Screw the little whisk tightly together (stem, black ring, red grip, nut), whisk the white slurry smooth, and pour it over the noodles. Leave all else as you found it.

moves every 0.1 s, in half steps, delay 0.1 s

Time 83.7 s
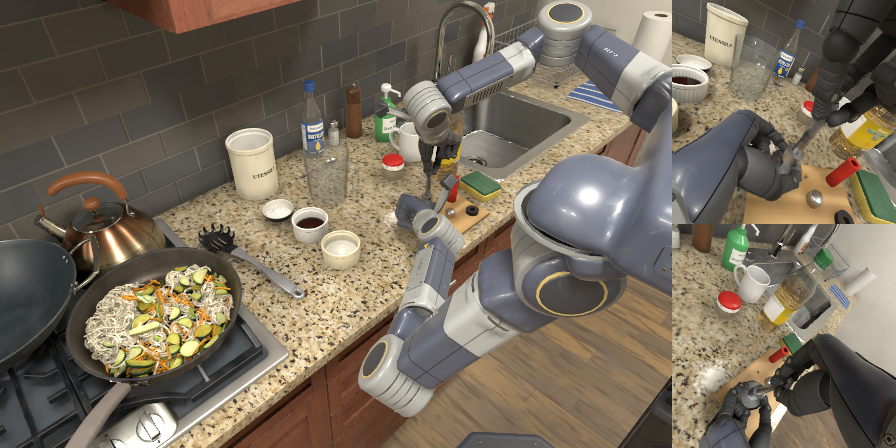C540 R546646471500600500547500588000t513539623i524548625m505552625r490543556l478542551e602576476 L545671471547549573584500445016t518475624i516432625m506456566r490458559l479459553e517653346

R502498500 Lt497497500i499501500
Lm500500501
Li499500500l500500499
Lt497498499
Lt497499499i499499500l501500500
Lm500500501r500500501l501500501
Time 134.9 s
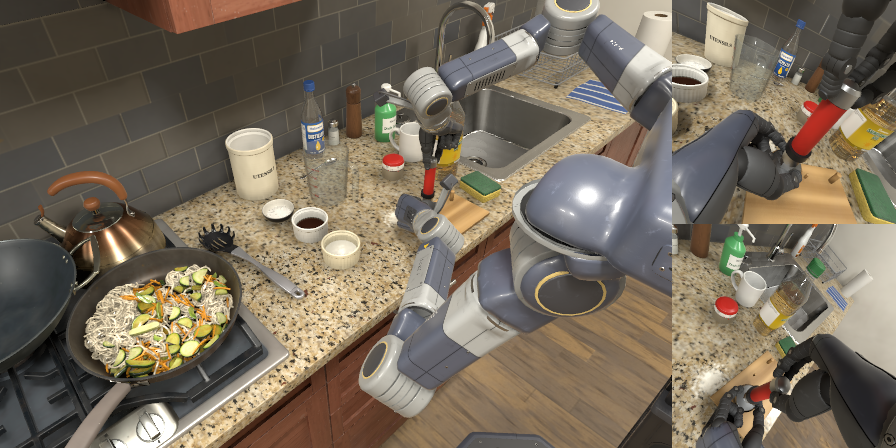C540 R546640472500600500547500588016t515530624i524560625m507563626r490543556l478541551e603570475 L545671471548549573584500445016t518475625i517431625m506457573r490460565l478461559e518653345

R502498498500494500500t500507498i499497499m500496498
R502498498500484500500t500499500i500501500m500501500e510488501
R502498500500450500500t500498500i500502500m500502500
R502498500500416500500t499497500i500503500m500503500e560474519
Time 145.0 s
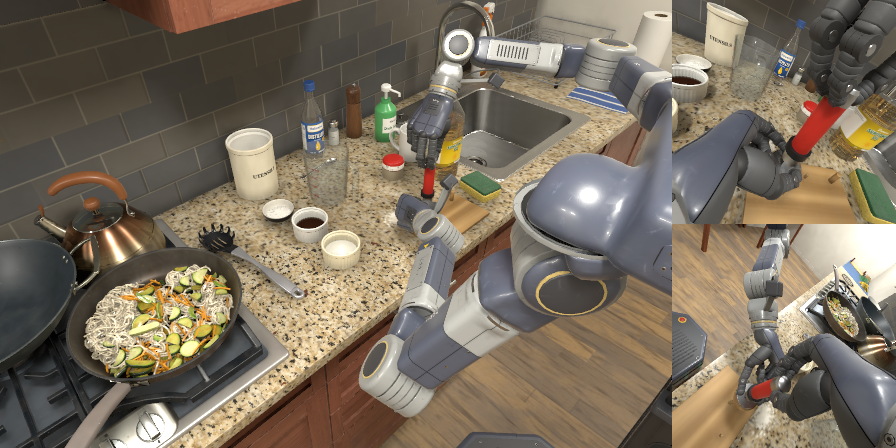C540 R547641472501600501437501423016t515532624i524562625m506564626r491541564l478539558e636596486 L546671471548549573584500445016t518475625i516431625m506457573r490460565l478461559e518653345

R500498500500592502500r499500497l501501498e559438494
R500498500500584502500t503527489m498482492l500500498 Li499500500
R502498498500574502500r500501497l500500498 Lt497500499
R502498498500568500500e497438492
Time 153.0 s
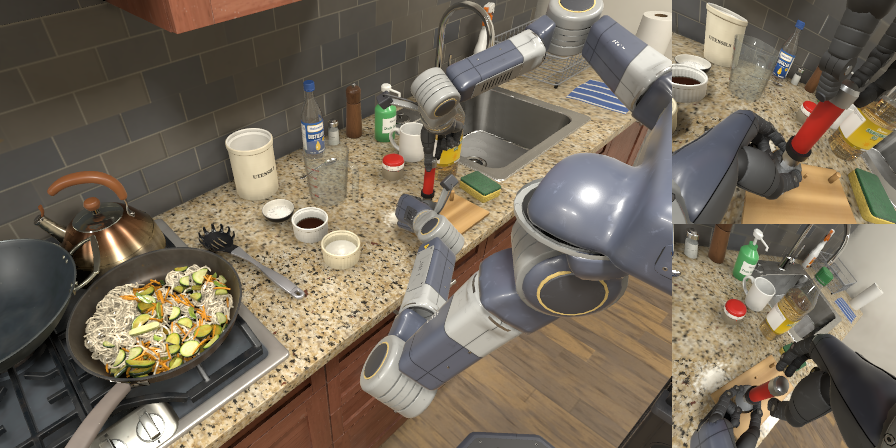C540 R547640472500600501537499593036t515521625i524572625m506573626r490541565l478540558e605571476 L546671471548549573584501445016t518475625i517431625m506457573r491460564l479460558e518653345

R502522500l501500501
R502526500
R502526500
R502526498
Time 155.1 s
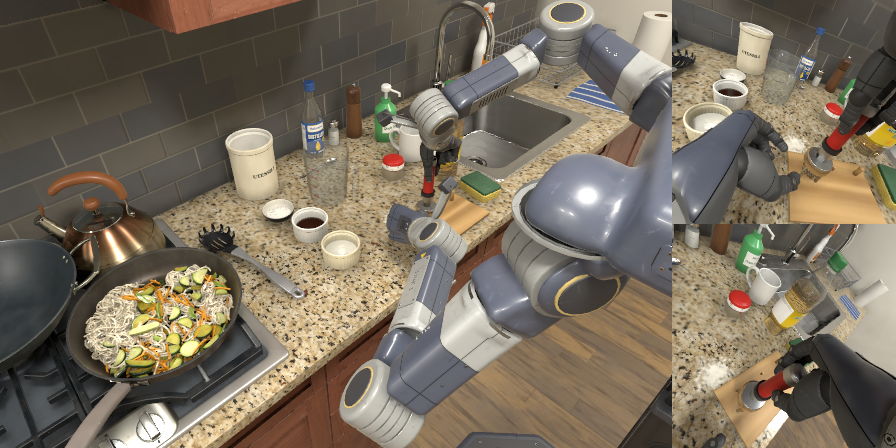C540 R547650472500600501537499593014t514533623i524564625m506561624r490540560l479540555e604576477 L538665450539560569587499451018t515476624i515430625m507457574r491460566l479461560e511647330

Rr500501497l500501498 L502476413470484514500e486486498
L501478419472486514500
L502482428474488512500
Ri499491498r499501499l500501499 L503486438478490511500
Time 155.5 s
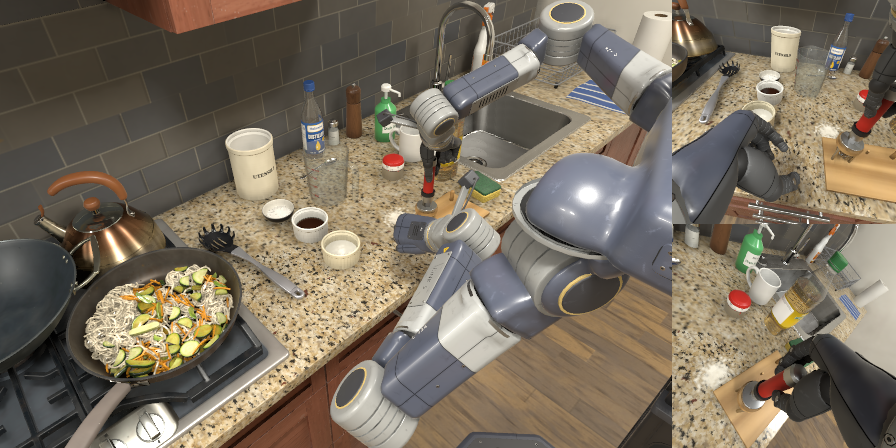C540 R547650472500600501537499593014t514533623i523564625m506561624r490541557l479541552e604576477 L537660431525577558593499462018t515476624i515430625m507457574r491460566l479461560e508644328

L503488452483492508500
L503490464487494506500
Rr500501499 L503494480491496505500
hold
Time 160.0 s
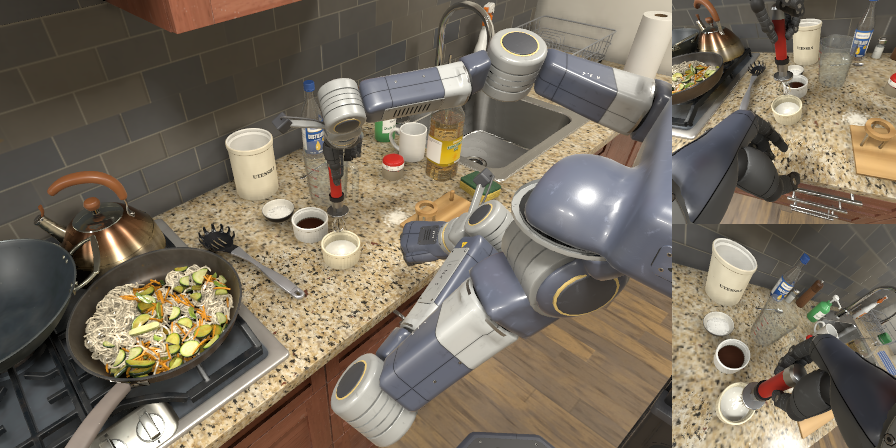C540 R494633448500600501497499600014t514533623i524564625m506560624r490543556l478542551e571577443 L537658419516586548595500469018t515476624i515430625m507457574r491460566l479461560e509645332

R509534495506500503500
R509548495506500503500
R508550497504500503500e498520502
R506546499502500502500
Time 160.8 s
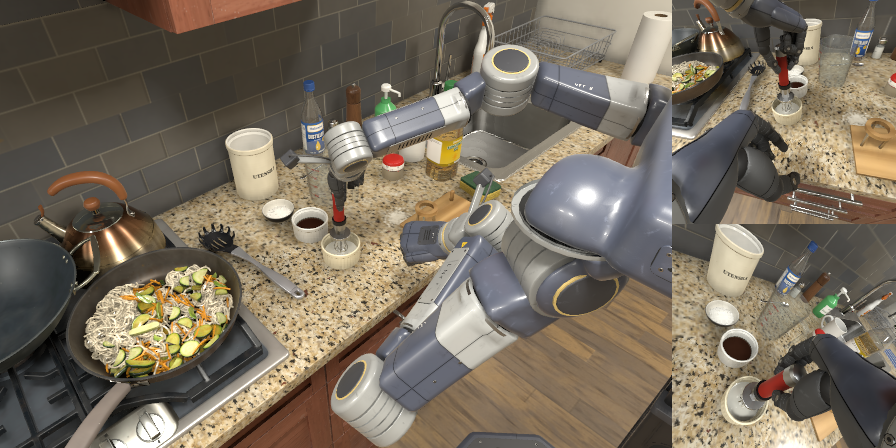C540 R495650448498600504497496600014t514533623i524564625m506560624r490543556l478542551e570584444 L537658419516586548595500469018t515476624i515430625m507457574r491460566l479461560e509645332

R493500495
R498496484
R510496475
R526496488
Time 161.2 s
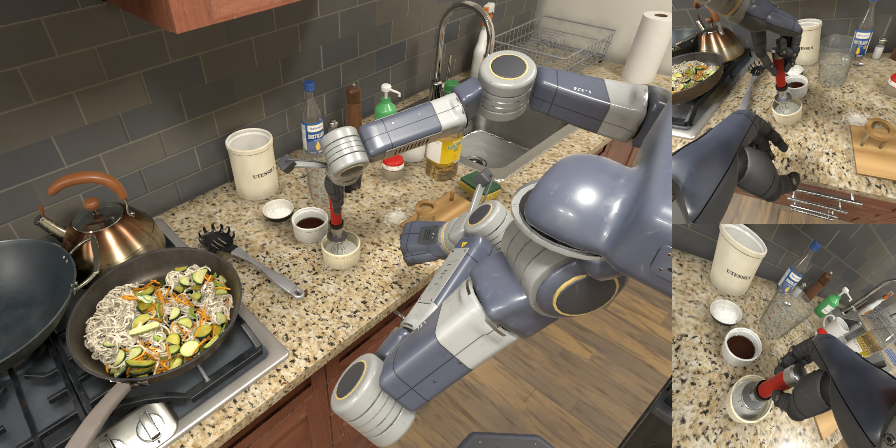C540 R494651445498600504497496600014t514533623i524564625m506560624r490543556l478542551e569585441 L537658419516586548595500469018t515476624i515430625m507457574r491460566l479461560e509645332

R535496511
R524498530
R505498537e506498513
R484498528t504521492e493500489
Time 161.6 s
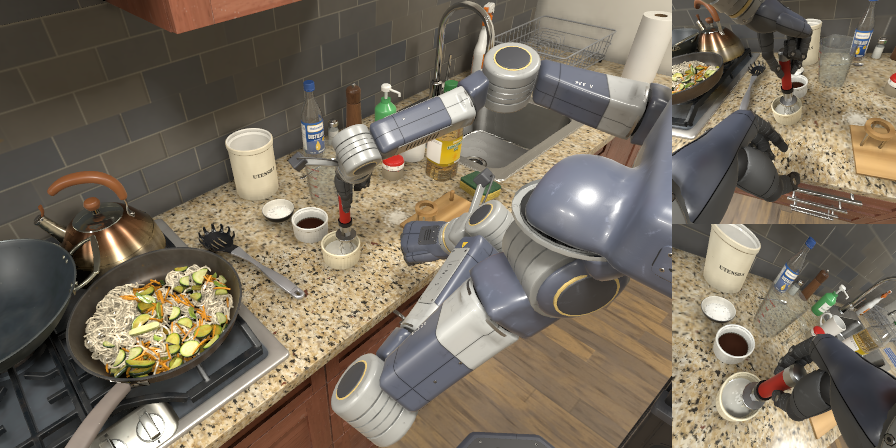C540 R498650448497600504497496600014t514533623i524564625m506560624r490543556l478542551e572584447 L537658419515586548595500469018t515476624i515430625m507457574r491460566l479461560e509645332

R468498510
R470498484
R482498469
R505496466
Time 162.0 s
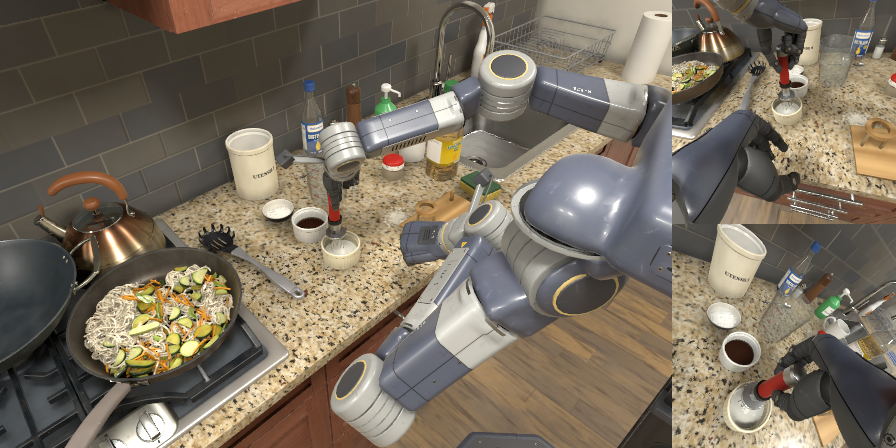C540 R492651449498600504497496600014t514533623i524564625m506560624r490543556l478542551e569585442 L537658419516586548595500469018t515476624i515430625m507457574r491460566l479461560e509645332

R526496471
R537496493
R539498512
R522498527
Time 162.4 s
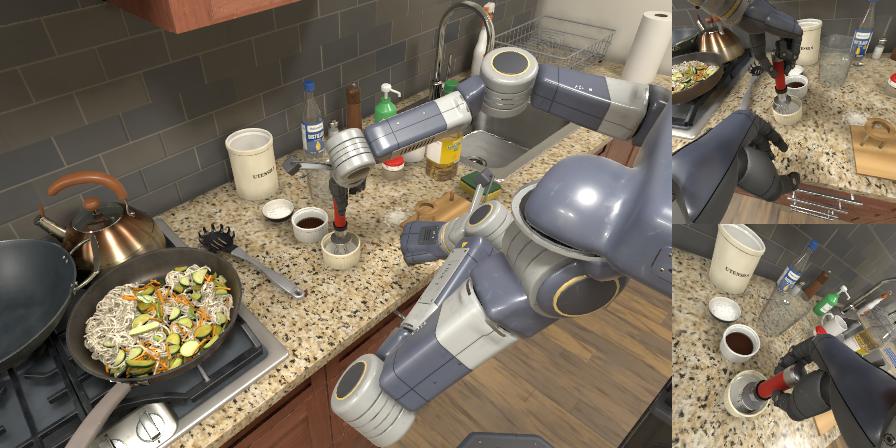C540 R497650445497600505497495600014t514533623i524564625m506560624r490543556l478542551e570585443 L537658419516586548595500469018t515476624i515430625m507457574r491460566l479461560e509645332

R503498535
R482498526e493504489
R470498510e484508469
R472496486e478510458
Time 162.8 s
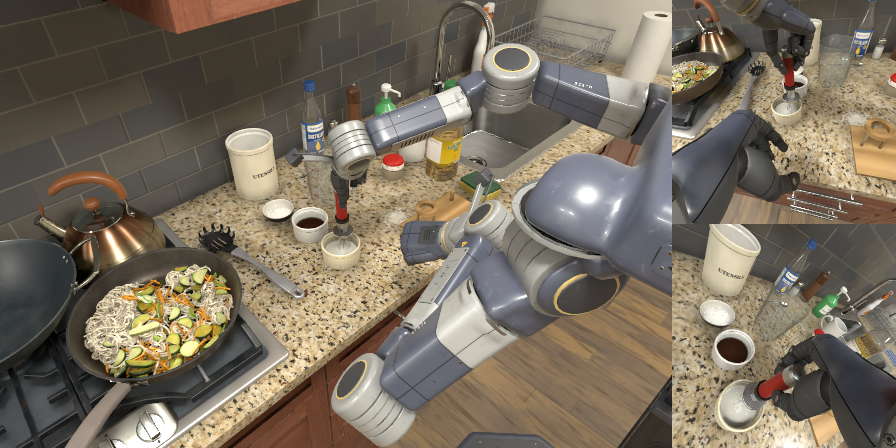C540 R495650451498600504497496600014t514533623i524564625m506560624r490543556l478542551e572584446 L537658419516586548595500469018t515476624i515430625m507457574r491460566l479461560e509645332

R482498469
R505498466
R526496473
R537496493
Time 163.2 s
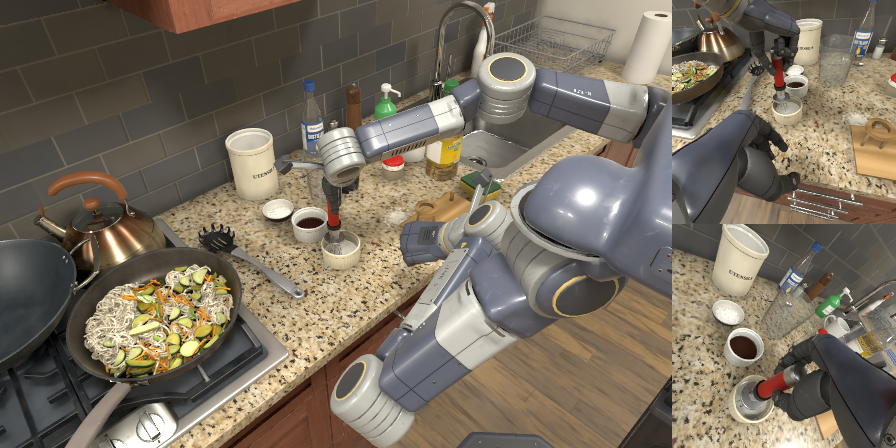C540 R493651445498600504497496600014t514533623i524564625m506560624r490543556l478542551e568586440 L537658419516586548595500469018t515476624i515430625m507457574r491460566l479461560e509645332

R537496511
R522498527
R503498535
R482498526
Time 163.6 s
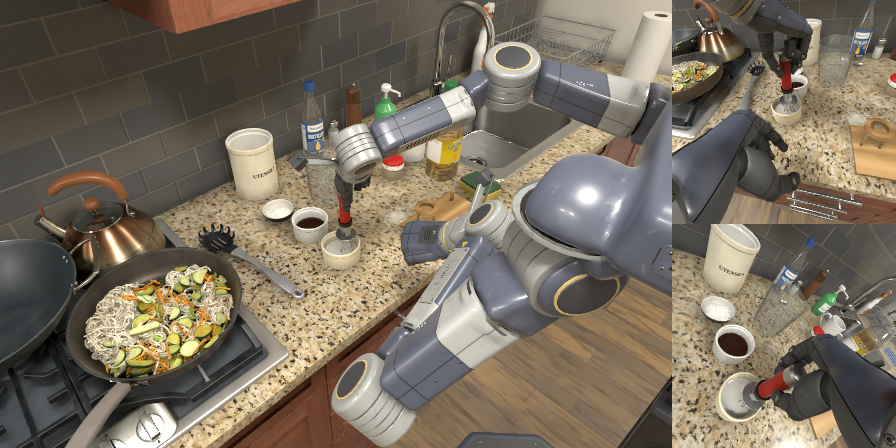C540 R498650449497600504497496600014t514533623i524564625m506560624r490543556l478542551e572584447 L537658419515586548595500469018t515476624i515430625m507457574r491460566l479461560e509645332

R470498510
R472498486
R482496469e481506461
R505496464e492496483
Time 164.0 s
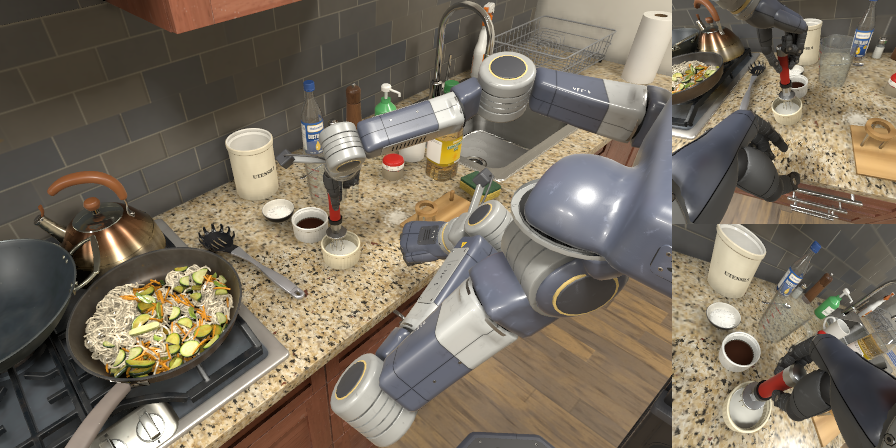C540 R492650449498600504497496600014t514533623i524564625m506560624r490543556l478542551e569586442 L537658419516586548595500469018t515476624i515430625m507457574r491460566l479461560e508645332

R524498471e503492507
R537498493e512490528
R538496514e519486537
R522496529e514494528
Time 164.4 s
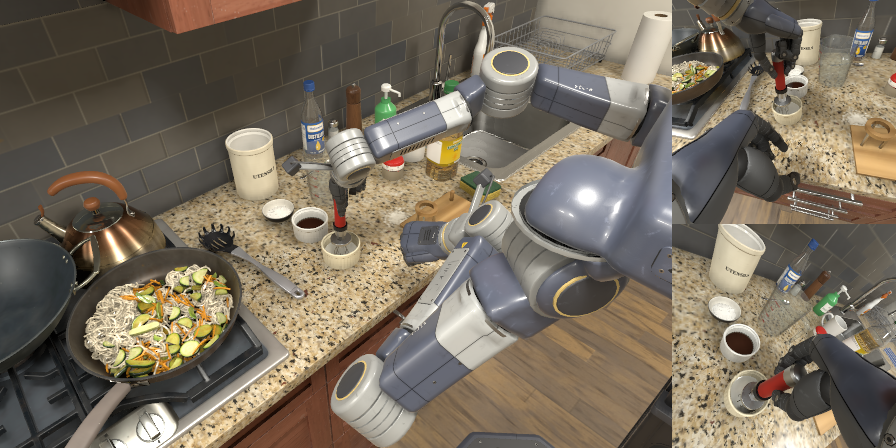C540 R497650445498600505497495600014t514533623i524564625m506560624r490543556l478542551e570585443 L537658419516586548595500469018t515476624i515430625m507457574r491460566l479461560e509645332

R503498535e508498513
R482498526
R470496510
R472498486
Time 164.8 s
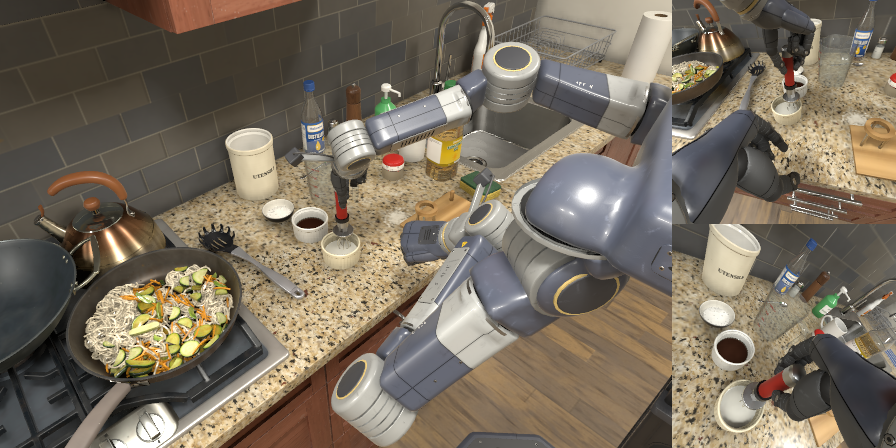C540 R495650451498600504497496600014t514533623i524564625m506560624r490543556l478542551e572584446 L537658419516586548595500469018t515476624i515430625m507457574r491460566l479461560e509645332

R482498469
R505498464
R526496471
R537496493
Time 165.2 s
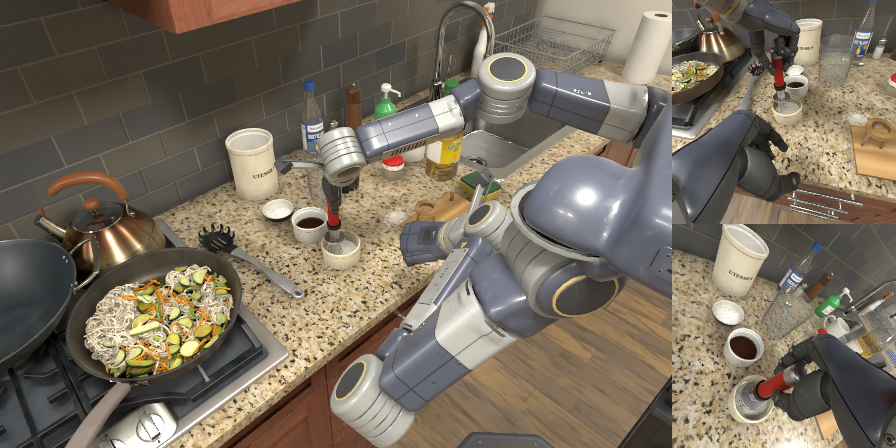C540 R493650445498600504497496600014t514533623i524564625m506560624r490543556l478542551e569586440 L537658419516586548595500469018t515476624i515430625m507457574r491460566l479461560e508645332

R537498511
R522498527
R503498535e507494511
R482498526
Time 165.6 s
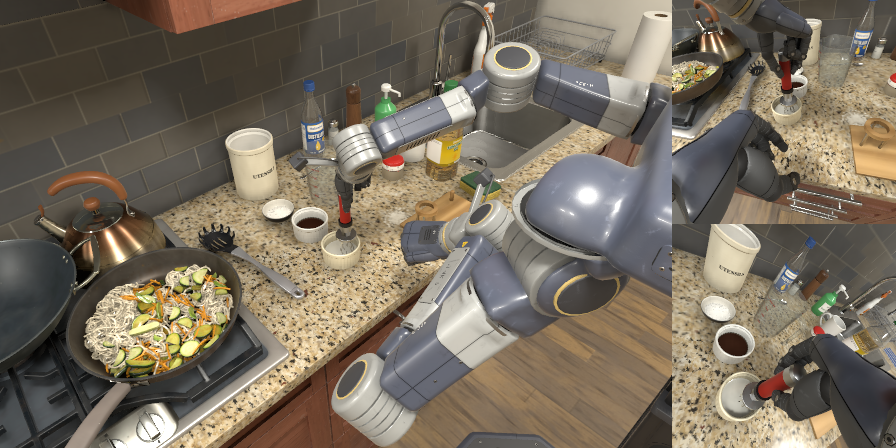C540 R498650449498600504497496600014t514533623i524564625m506560624r490543556l478542551e572584447 L537658419515586548595500469018t515476624i515430625m507457574r491460566l479461560e509645332

R470496510
R471498488
R482498469
R505496464
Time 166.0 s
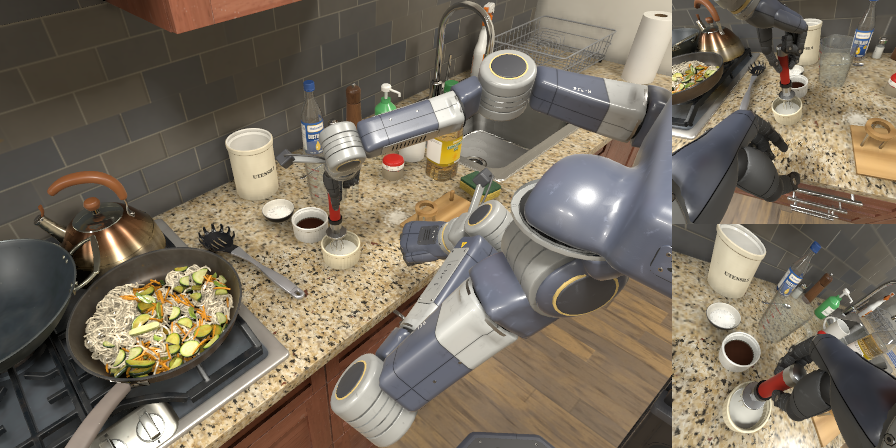C540 R492651449498600504497496600014t514533623i524564625m506560624r490543556l478542551e569585442 L537658419516586548595500469018t515476624i515430625m507457574r491460566l479461560e509645332

R526496471
R537496493
R539498512
R522498529
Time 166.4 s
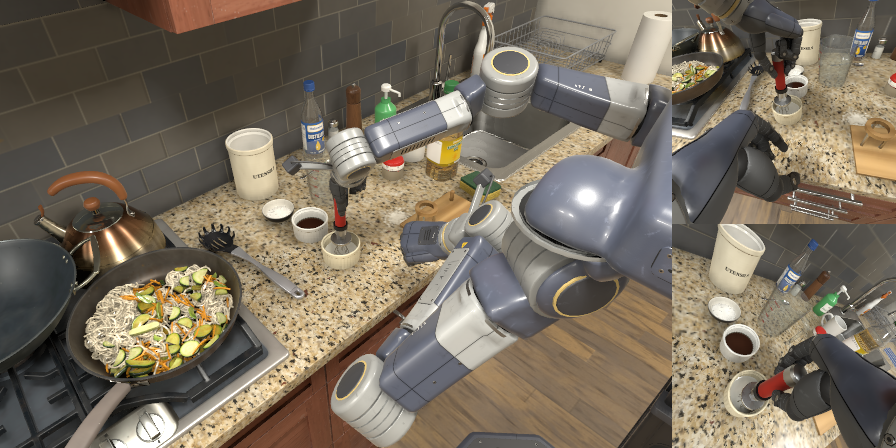C540 R497650445497600505497495600014t514533623i524564625m506560624r490543556l478542551e570585443 L537658419516586548595500469018t515476624i515430625m507457574r491460566l479461560e509645332

R503498535e507494511
R482498526
R469498508
R472498486
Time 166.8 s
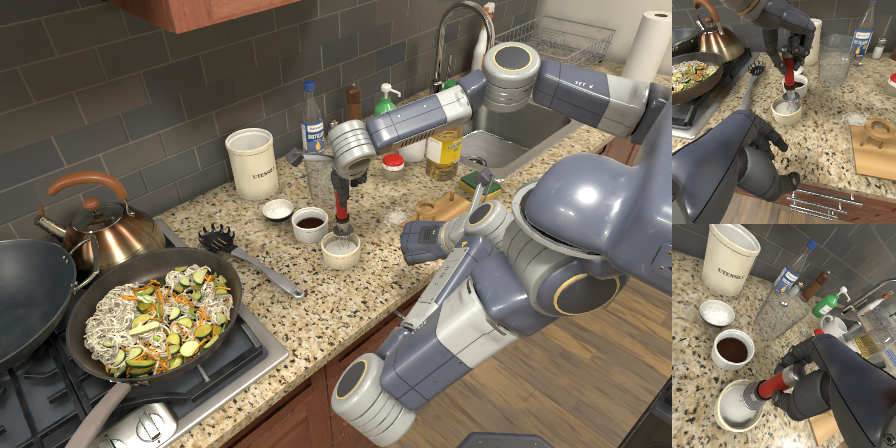C540 R496650451498600504497496600014t514533623i524564625m506560624r490543556l478542551e572584446 L537658419516586548595500469018t515476624i515430625m507457574r491460566l479461560e509645332

R482496471
R505496466
R526498471
R538498491
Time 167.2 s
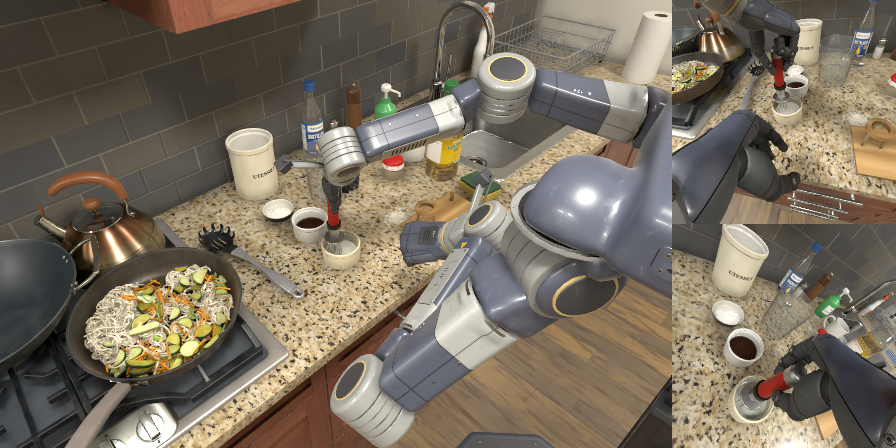C540 R493650445498600504497496600014t514533623i524564625m506560624r490543556l478542551e569586440 L537658419516586548595500469018t515476624i515430625m507457574r491460566l479461560e508645332

R539496512
R522496529e514488526
R503498535
R482498526
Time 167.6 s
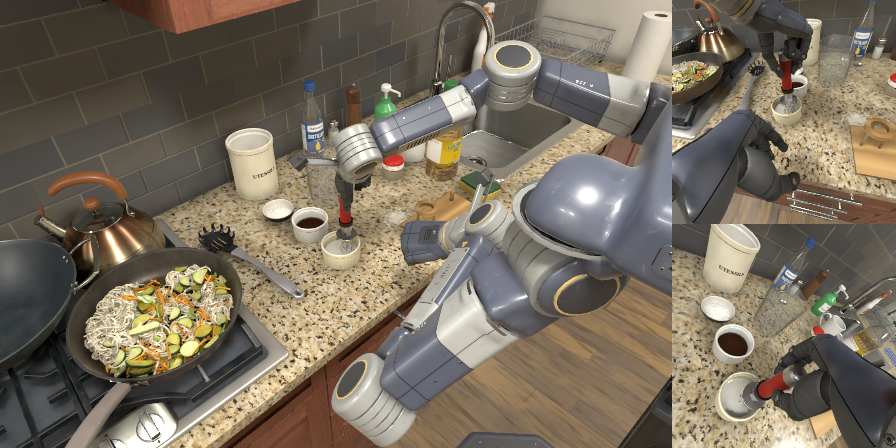C540 R498650449497600504497496600014t514533623i524564625m506560624r490543556l478542551e572583447 L537658419515586548595500469018t515476624i515430625m507457574r491460566l479461560e509645332

R470498510
R469498488
R480498471t504520493i498485495
R493496477
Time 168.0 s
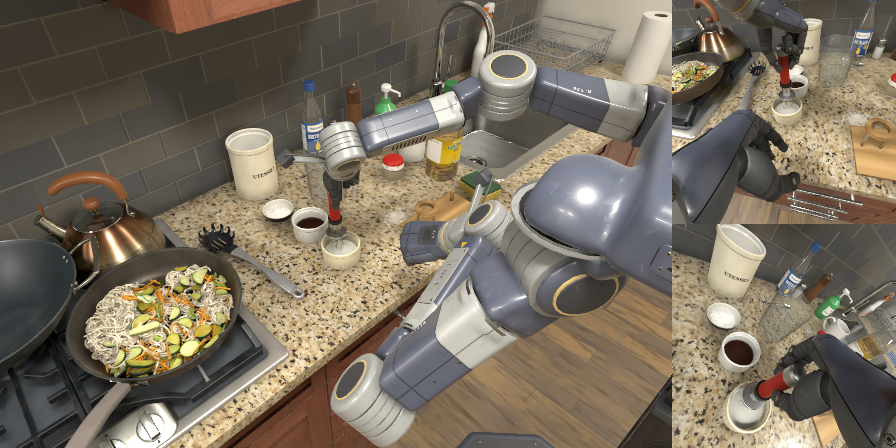C540 R492650449498600504497496600014t514533623i524563625m506560624r490543556l478542551e569586442 L537658419516586548595500469018t515476624i515430625m507457574r491460566l479461560e509645332

hold
hold
hold
R514498486
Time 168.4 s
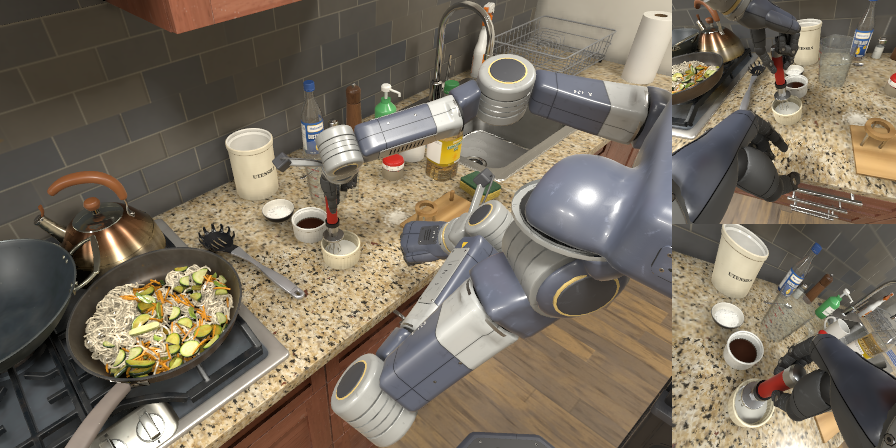C540 R491650447498600504497496600014t514533624i524563625m506560624r490543556l478542551e568586439 L537658419515586548595500469018t515476624i515430625m507457574r491460566l479461560e509645332

R528498476
R538496489
R539496512e517484535
R524498530
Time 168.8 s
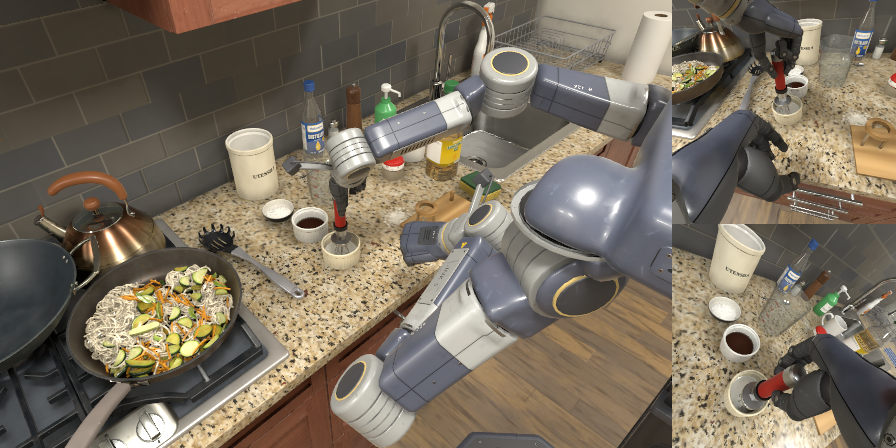C540 R497650445497600505497495600014t514533624i524563625m506560624r490543556l478542551e570585443 L537658419516586548595500469018t515476624i515430625m507457574r491460566l479461560e509645332

R503498537
R482498528
R470498510
R470498484
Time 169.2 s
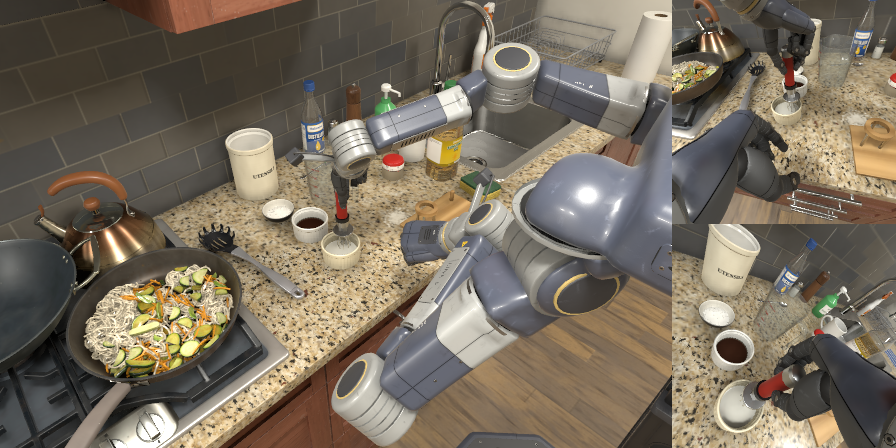C540 R496650451498600504497496600014t514533624i524563625m506560624r490543556l478542551e572584446 L537658419516586548595500469018t515476624i515430625m507457574r491460566l479461560e509645332

R482496467
R505496464
R526498473
R537498493e512484526
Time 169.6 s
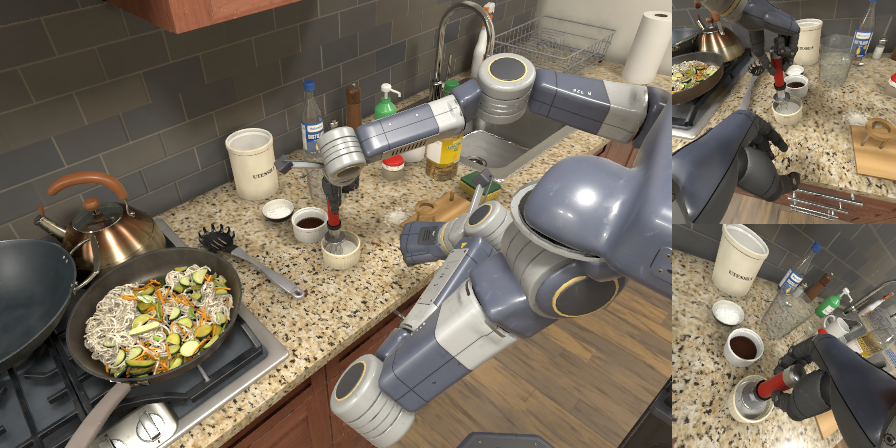C540 R493650445498600504497496600014t514533624i524563625m506560624r490543556l478542551e569586440 L537658419516586548595500469018t515476624i515430625m507457574r491460566l479461560e508645332

R537496511
R522496527
R503498535
R482498528
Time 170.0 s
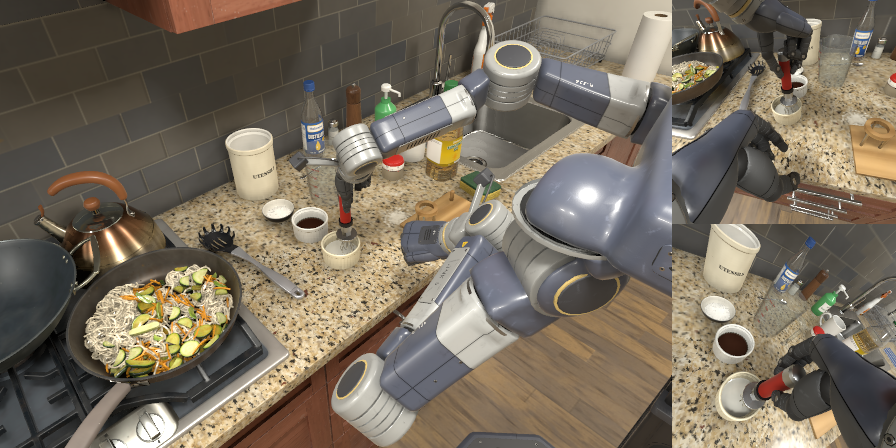C540 R499650448497600504497496600014t514533624i524563625m506560624r490543556l478542551e572583447 L537658419515586548595500469018t515476624i515430625m507457574r491460566l479461560e509645332

R470498510
R472498486
R482498469
R505496464
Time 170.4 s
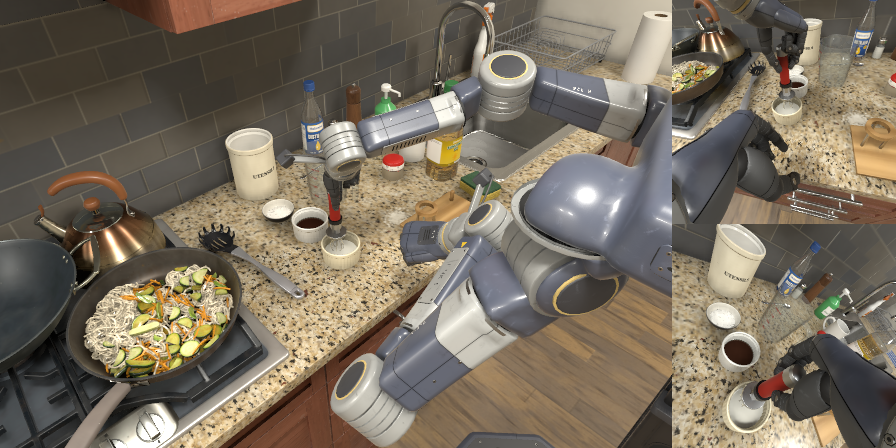C540 R492650449498600504497496600014t514533624i524563625m506560624r490543556l478542551e570586442 L537658419516586548595500469018t515476624i515430625m507457574r491460566l479461560e509645332

R526496471
R537496493e512484526
R536498513e518482533 Le496496501
R522498529
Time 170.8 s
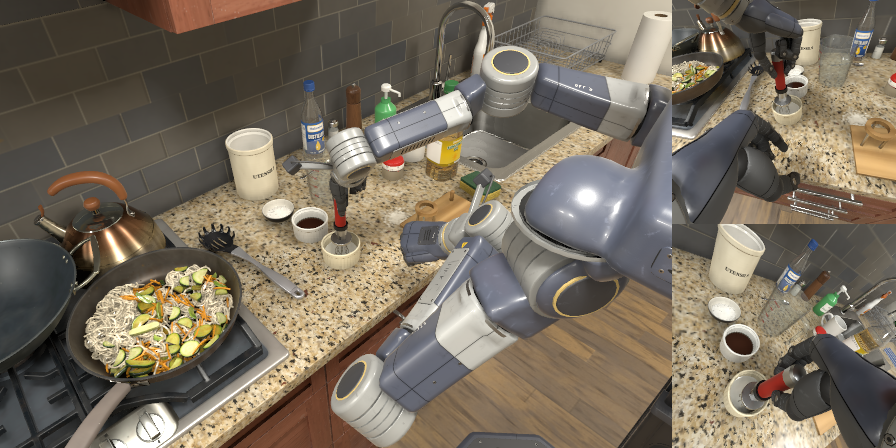C540 R497650445498600505497495600014t514533624i524563625m506560624r490543556l478542551e570584443 L537658419516586548595500469018t515476624i515430625m507457574r491460566l479461560e509645332

R503498535
R484498526
R470498510
R470496486
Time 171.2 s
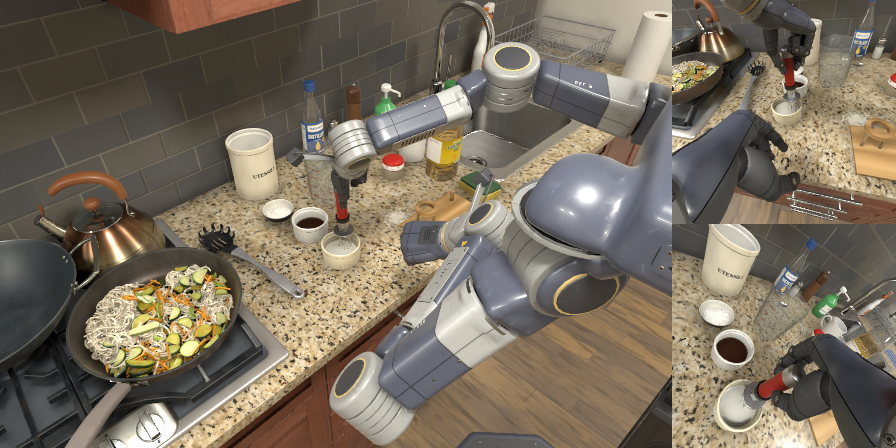C540 R496650451498600504497496600014t514533624i524563625m506560624r490543556l478542551e572584446 L537658419516586548595500469018t515476624i515430625m507457574r491460566l479461560e508645332

R482496469
R505498464
R526498471
R537496493t505521492i497485494m500493497
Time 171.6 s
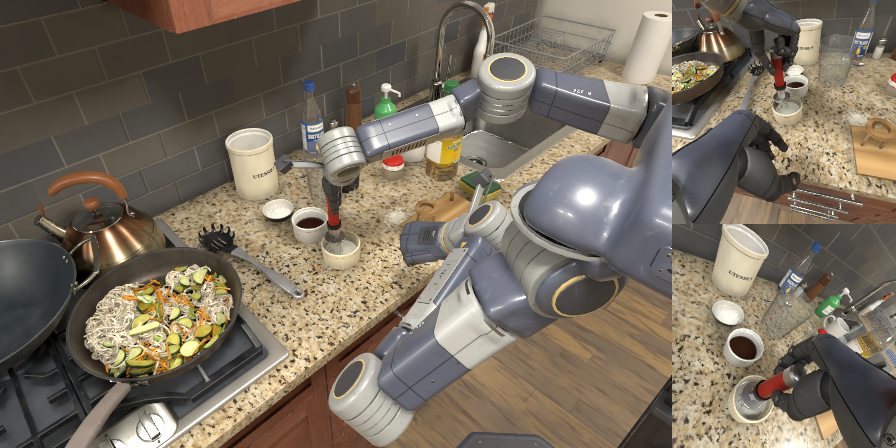C540 R493650445498600504497496600014t514533624i524563625m506560624r490543556l478542551e569586440 L537658419516586548595500469018t515476624i515430625m507457574r491460566l479461560e508645332

R539496512e517486535
R522498527e513488524
R503498535
R482496528
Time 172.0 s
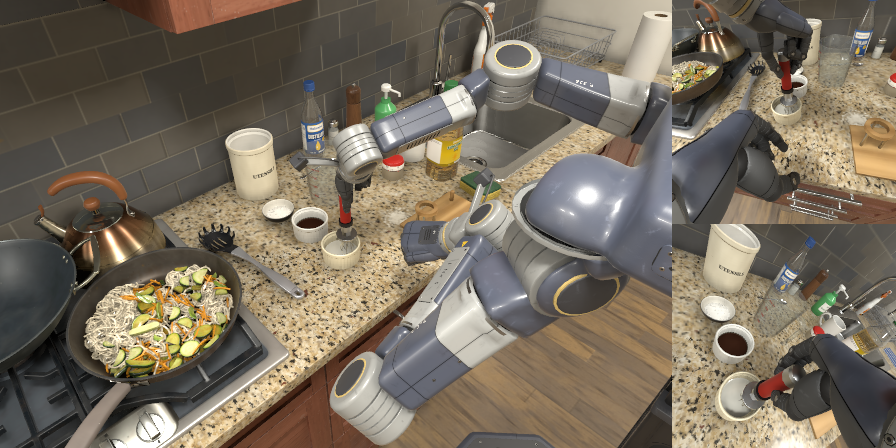C540 R499650448498600504497496600014t515532624i524563625m506560624r490543556l478542551e572583447 L537658419516586548595500469018t515476624i515430625m507457574r491460566l479461560e508645332

R470498510
R472498486
R482498469
R503496464
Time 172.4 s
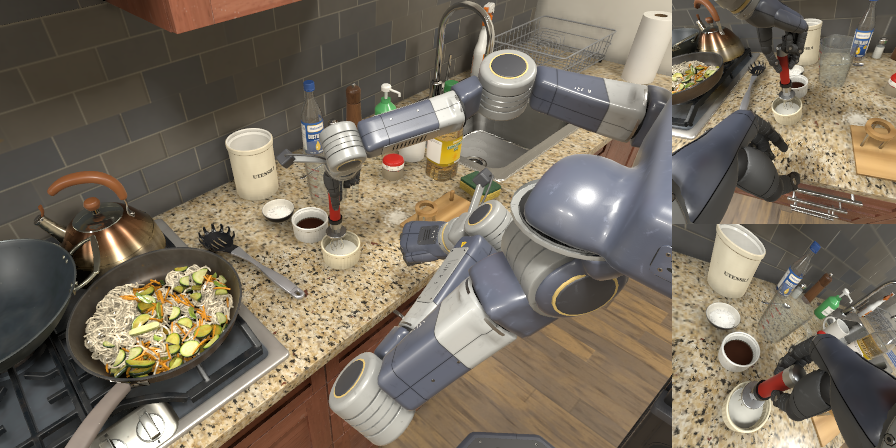C540 R492650449498600504497496600014t515532624i524563625m506560624r490543556l478542551e570585442 L537658419516586548595500469018t515476624i515430625m507457574r491460566l479461560e508645332

R524496471t503521493m499494498
R537498493
R539498512e517486535
R524498530e516488529
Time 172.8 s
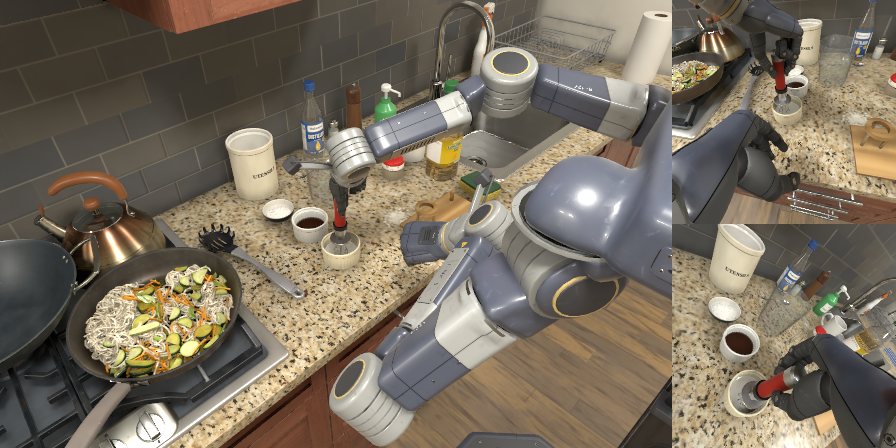C540 R497650445497600505497495600014t514532624i523563625m505560624r490543556l478542551e570585443 L537658419516586548595500469018t515476624i515430625m507457574r491460566l479461560e508645332

R505498535e504500513
R485498518e493504489
R476498499e484508471
R488496486e489508480
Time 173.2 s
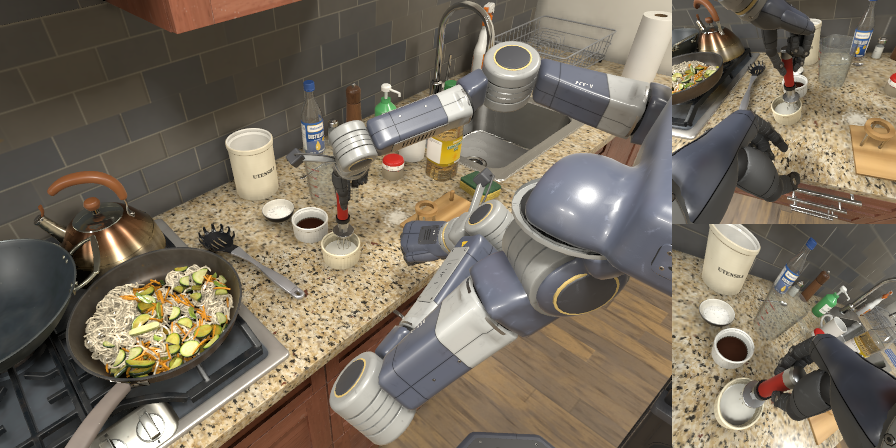C540 R496650450498600504497496600014t514532624i523563625m505560624r490543556l478542551e572584446 L537658419515586548595500469018t515476624i515430625m507457574r491460566l479461560e508645332

R502496484
R507498491
hold
hold
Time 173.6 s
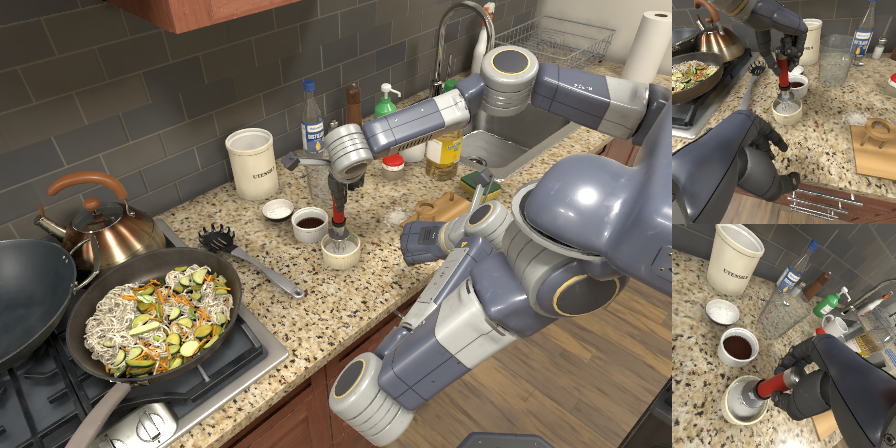C540 R495650448498600504497496600014t514532624i523563625m505560624r490543556l478542551e570584444 L537658419516586548595500469018t515476624i515430625m507457574r491460566l479461560e508644332

hold
hold
hold
hold
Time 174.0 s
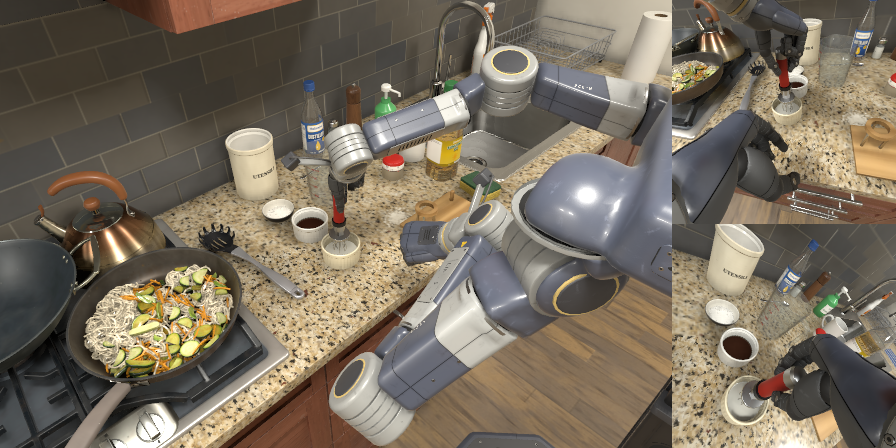C540 R495650448498600504497496600014t514532624i523563625m505560624r490543556l478542551e570584444 L537658419516586548595500469018t515476624i515430625m507457574r491460566l479461560e508644332

hold
hold
R504482501
R504464499
R504442499
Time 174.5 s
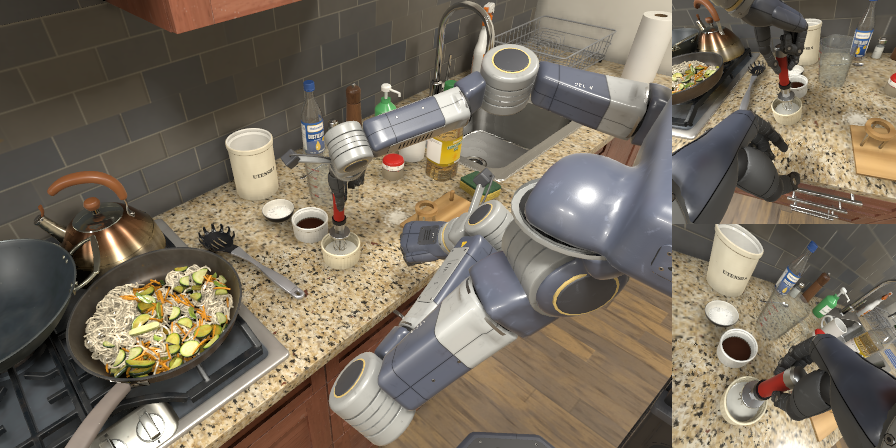C540 R495648448498600504497496600014t514532624i523563625m505560624r490543556l478542551e570584444 L537658419516586548595500469018t515476624i515430625m507457574r491460566l479461560e508645332

R508428501
R531432512e523456525
R557448524e539454550
R580468536e555462568
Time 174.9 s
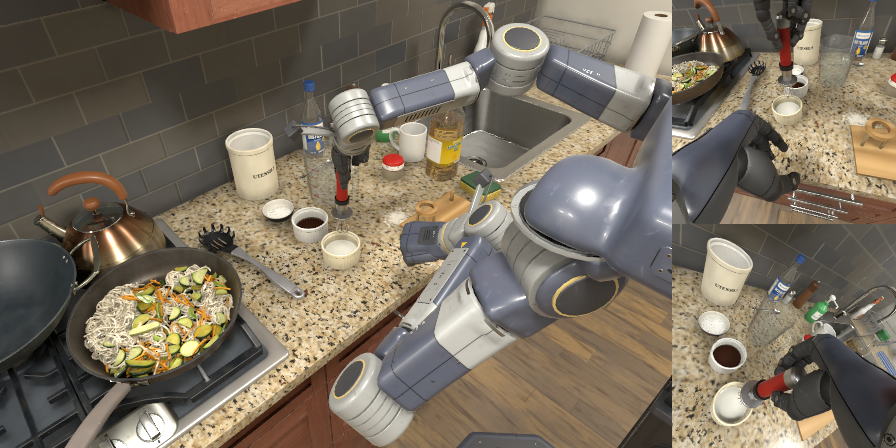C540 R499634449498600505497495600014t514532624i523563625m505560624r490543556l478542551e573576447 L537658419516586548595500469018t515476624i515430625m507457574r491460566l479461560e508645332

R591484539e563470572
R595494542e569474568
R595494540e574474561
R595494540e575478553
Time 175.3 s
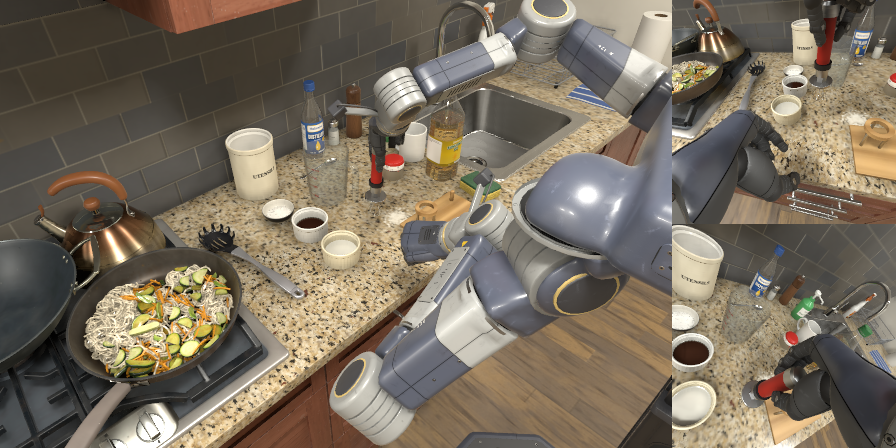C540 R519631458497600505497495600014t514532624i523563625m505560624r490543556l478542551e587568462 L537658419516586548595500469018t515476624i515430625m507457574r491460566l479461560e508645332

R591494539e578480547
R584494536e574480537
R576494531
R563494525
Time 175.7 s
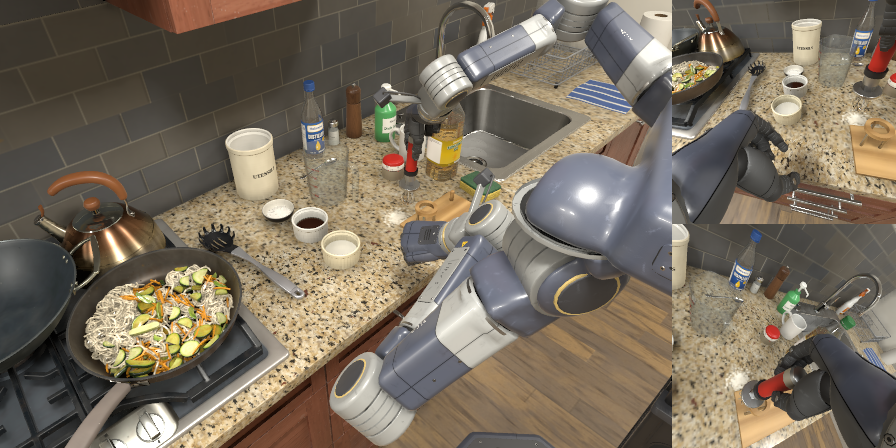C540 R538630467497600504497495600014t514532624i523563625m505560624r490543556l478542551e605563473 L537658419516586548595500469018t515476624i515430625m507457574r491460566l479461560e508645332

R550496521t504522492i498486495e548506521
R533504513e528520518
R517512506e512524514
hold
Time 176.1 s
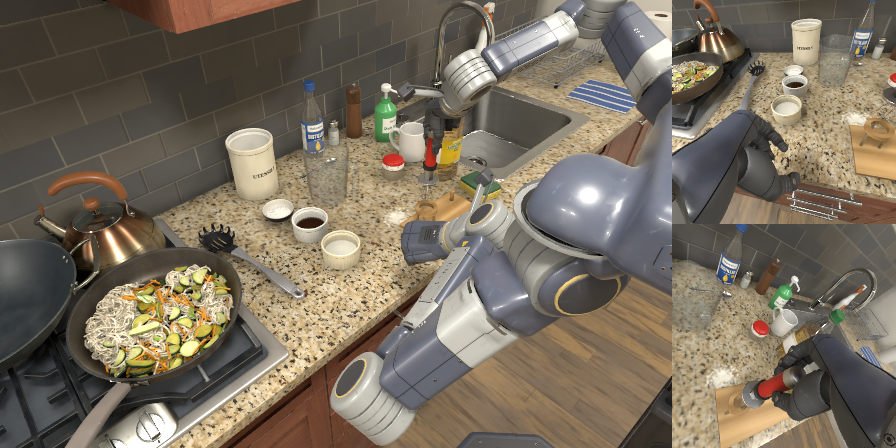C540 R547631471497600504497496600014t514532624i524563625m505560624r490543556l478542551e616564478 L537658419515586548595500469018t515476624i515430625m507457574r491460566l479461560e508645332

R502502498
hold
hold
hold
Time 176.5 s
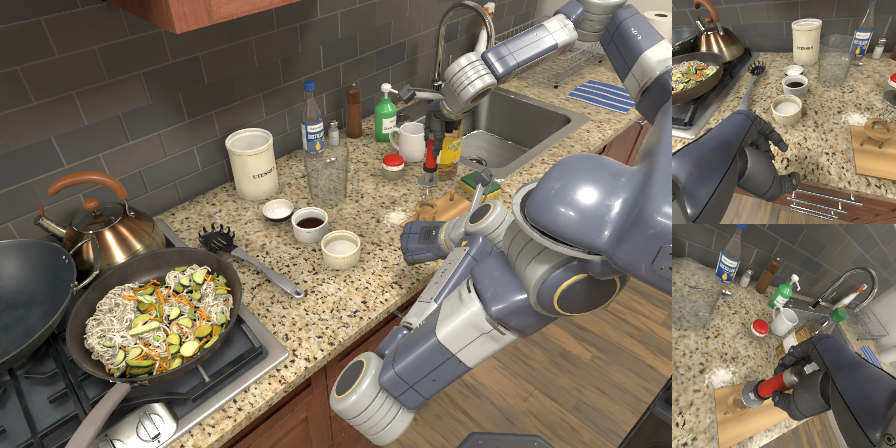C540 R547632471498600504497496600014t514532624i524563625m505560624r490543556l478542551e616566479 L537658419515586548595500469018t515476624i515430625m507457574r491460566l479461560e508645332

hold
hold
R500498498
hold
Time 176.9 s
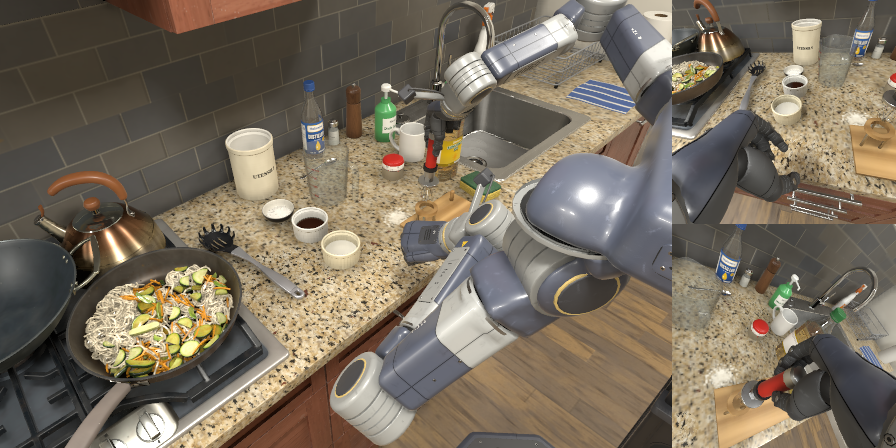C540 R547632471498600504497496600014t514532624i524563625m505560624r490543556l478542551e616566479 L537658419515586548595500469018t515476624i515430625m507457574r491460566l479461560e508645332

hold
hold
R504518499
R504538501
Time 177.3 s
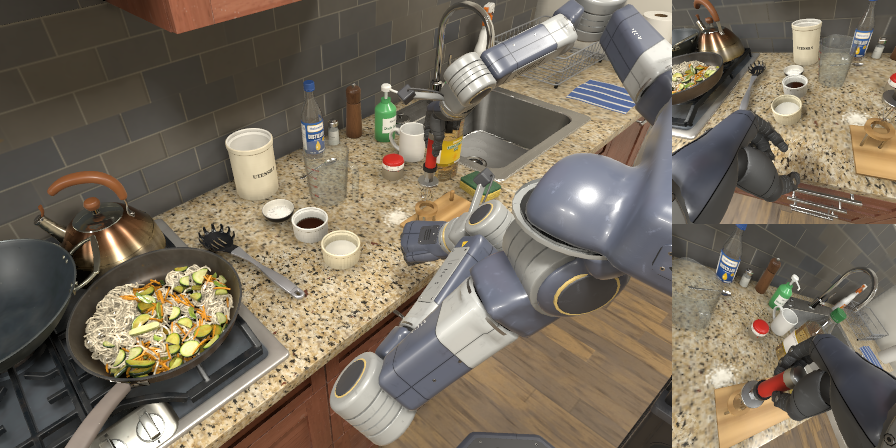C540 R547632471498600504497496600014t514532624i524563625m505560624r490543556l478542551e616566479 L537658419515586548595500469018t515476624i515430625m507457574r491460566l479461560e508645332

R504548501
R502548498
R502546498e490522503
R502542500e490518501
